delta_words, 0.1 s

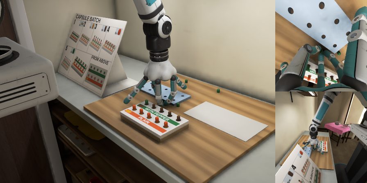R 47 424 838, 0 100 0, 39 0 -92, 12, tips 0 -13 147, 111 -36 131, 9 12 147, -8 12 147, -112 -37 130. Base. Camera 451, -3 41 91, 100 8 0

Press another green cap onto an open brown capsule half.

R down 2 tipaway 0 close 12t500505500i502499498m496496500r503496500l500501500 B500500500
